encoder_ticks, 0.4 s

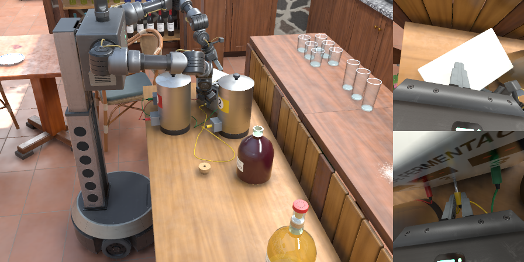R joints 87 -2 -123 78 -32 1 -45, 540 86 67, 9 42 -90, 62 -73 -28, 14. L joints 102 30 -112 105 -61 -24 -19, 622 207 218, 51 -2 -86, -3 -100 1, 0. Torso joints 760. Base. Camera 353 -1828 1180, 6 83 -56, 100 -7 0
3035,2030,653,2940,1687,2057,1537,14,3204,2390,771,3244,1350,1777,1828,0,760,0,0,2048

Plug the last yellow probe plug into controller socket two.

3034,2022,654,2921,1685,2068,1533,0,3204,2390,771,3245,1350,1777,1828,0,760,0,0,2048
